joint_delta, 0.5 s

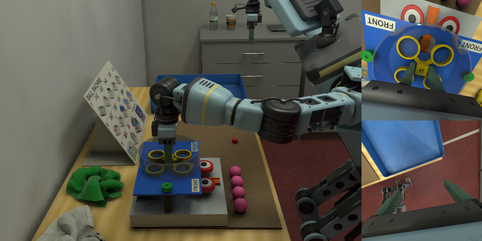R joints 39 119 7 103 122 -97 15, 380 -486 290, 0 0 -100, 0 -100 0, 110. L joints 129 47 -90 65 93 -97 26, 618 408 146, 0 0 -100, -14 99 0, 34. Torso joints 347. Base. Camera 413 1374 728, 15 -89 -42, -99 -16 -3

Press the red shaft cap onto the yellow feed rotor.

R501501501499501499500500 L562491496540532450526500 T499 B500500500
